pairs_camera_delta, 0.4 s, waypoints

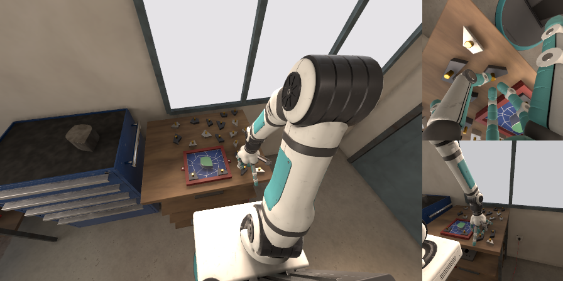R 182 131 840, 0 62 79, -100 0 1, 19, tips 0 -18 146, 112 -36 130, 10 14 146, -10 14 147, -111 -36 131. Base. Camera 804, 0 -62 -79

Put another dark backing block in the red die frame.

position x=+1 y=+14 z=+18 grip=+1 thumb thumb_x=+0 thumb_y=+0 thumb_z=+0 index index_x=+0 index_y=+0 index_z=+0 middle middle_x=+0 middle_y=+1 middle_z=+0 ring ring_x=+0 ring_y=+1 ring_z=+0 little little_x=-2 little_y=-1 little_z=-2 | base forward=+0 left=+0 turn_left=+0.0
